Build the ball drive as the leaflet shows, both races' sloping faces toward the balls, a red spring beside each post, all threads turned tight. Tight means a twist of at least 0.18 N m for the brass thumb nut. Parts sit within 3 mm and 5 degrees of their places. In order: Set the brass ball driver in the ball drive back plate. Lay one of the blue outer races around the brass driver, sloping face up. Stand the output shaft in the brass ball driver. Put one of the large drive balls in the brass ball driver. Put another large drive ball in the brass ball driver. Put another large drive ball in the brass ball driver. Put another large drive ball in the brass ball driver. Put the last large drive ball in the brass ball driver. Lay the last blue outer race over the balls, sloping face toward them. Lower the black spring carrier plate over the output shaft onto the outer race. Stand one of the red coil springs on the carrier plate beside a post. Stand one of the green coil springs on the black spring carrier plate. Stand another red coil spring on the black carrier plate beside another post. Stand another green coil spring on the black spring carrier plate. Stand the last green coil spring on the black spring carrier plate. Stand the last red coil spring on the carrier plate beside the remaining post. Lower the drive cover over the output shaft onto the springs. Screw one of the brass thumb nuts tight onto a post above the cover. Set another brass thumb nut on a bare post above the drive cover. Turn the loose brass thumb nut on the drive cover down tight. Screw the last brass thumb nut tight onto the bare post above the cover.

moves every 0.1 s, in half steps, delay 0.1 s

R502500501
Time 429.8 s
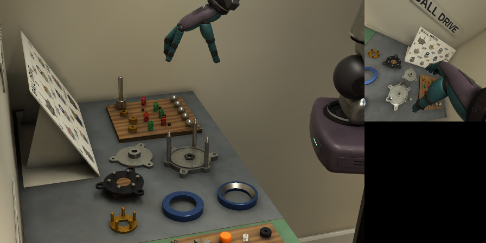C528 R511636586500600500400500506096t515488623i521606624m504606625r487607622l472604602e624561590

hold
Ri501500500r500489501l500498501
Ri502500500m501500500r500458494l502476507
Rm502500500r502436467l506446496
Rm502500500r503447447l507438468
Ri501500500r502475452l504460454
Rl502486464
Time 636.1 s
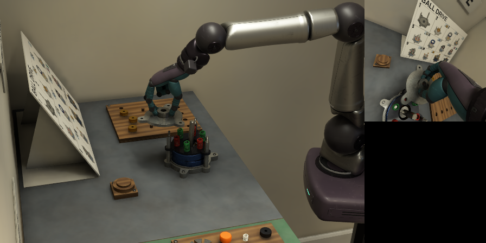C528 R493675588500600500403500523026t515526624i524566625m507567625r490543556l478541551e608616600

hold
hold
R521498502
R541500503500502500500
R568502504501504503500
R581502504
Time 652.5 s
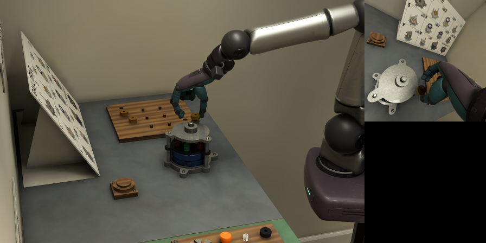C528 R510684601500600500403500523041t504512624i523567625m507568625r490540566l479539559e623614611

R565500471t512518499i500501500
R576500515t503506499
R565498548t499500500
R551500567
R519502576t498498500m497488497
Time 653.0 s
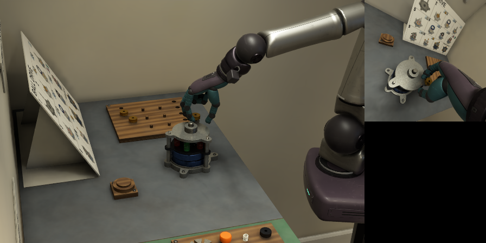C528 R519684598498600500402499522034t516527624i524569625m509583628r490540566l479539560e630615618

R474504567m497480496
R442504537i495485498m498482495
R429502490i497486498m500497499
R437500456i499497500m500502501
R454498437i500501501m501504502
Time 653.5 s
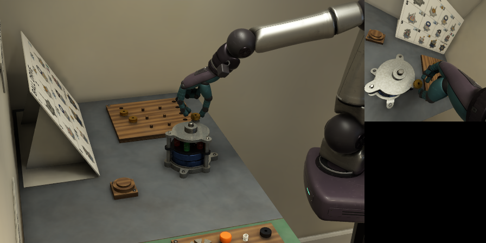C528 R512684605500600500403500523027t513524624i523566625m506565623r490540566l479539560e627614615

R488498433m500503501
R532500438t513511500
R565500471t513517500
R576500515t504506500
R548498538t499500500e545506548
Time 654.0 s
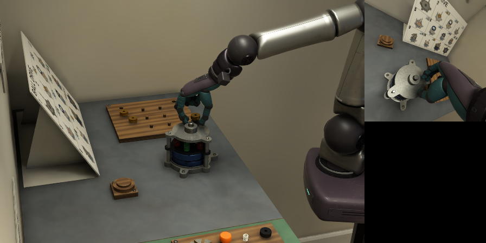C528 R515685595500600500403500523027t517526624i523568626m506569625r490540566l479539560e625614613

R503500542
R479502536t498498500m498489498
Rm498486497
Rm499490497
Rm499494498
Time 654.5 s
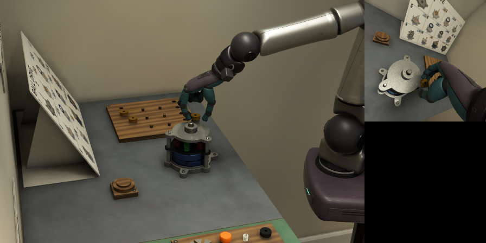C528 R515685601500600500403500523029t515525624i524569626m506568625r490540566l479539560e628614617

R499498502m500496499
hold
Rm500498500
R489498503m500499500
R469498508m501500500
R454498498m501501500
R455498474m500503501
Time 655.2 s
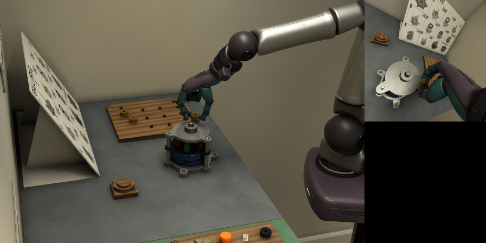C528 R513684601500600500403500523028t515524624i523569626m506565624r490540566l479539560e626614615

R484498458m500503501
R533500454t501513499
R569500480t500509499
R578498516t500502500
R565498548t500499500
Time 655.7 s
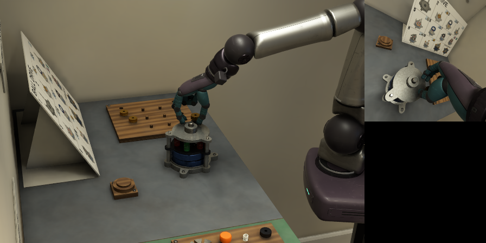C528 R513684595500600500403500523028t515526624i523569626m506568625r490540566l479539560e625614614

R549500566
R517504575m497488497
R474504567m497481496
R442504537i495485498m498483495
R429500490i497486497m500497499
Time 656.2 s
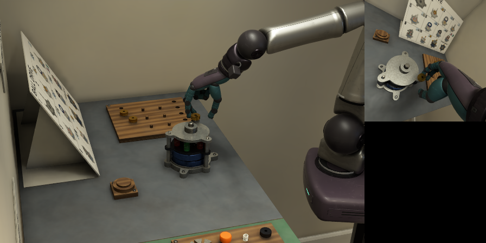C528 R518684606499600500403499523030t515525624i524573626m506568625r490540566l479539560e630615618

R437500456i500497499m500502501
R455500436i500501500m501504502
R488498433i501503501
R532500438t513512500
R564500473t512518499m500501500
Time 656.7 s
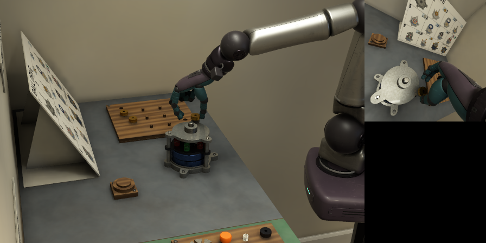C528 R510684599500600500403500523041t507512625i523568625m506568625r490540566l479539560e622614610

R576500515t503506500e561508577
R565498548t499500500
R551500567
R519502576t498498500m498488497
R472504567m497480496
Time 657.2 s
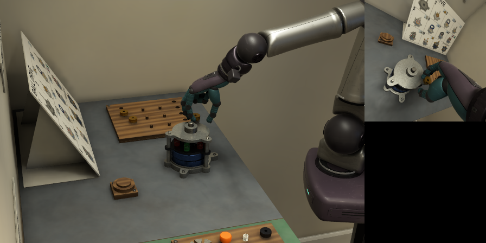C528 R519684599498600500402498522037t516526624i525572626m508585628r490540566l479539560e631615622

R442504537i495485498m499482495
R429500490i496486498m500497499
R437498456i499497499m500503501
R454498437i500501500
R487498434t506505500m500503501
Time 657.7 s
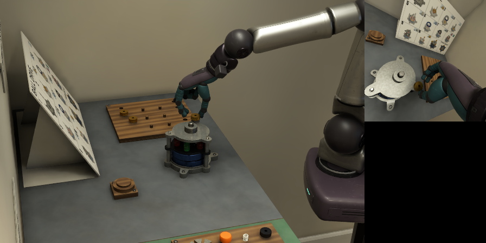C528 R511684604500600500403500523031t510520624i523566625m506566624r490540566l479539560e624614613

R532500438t513512500
R565500471t512518499
R576500515t503506499
R564498550t499500500e554512582
R550500569
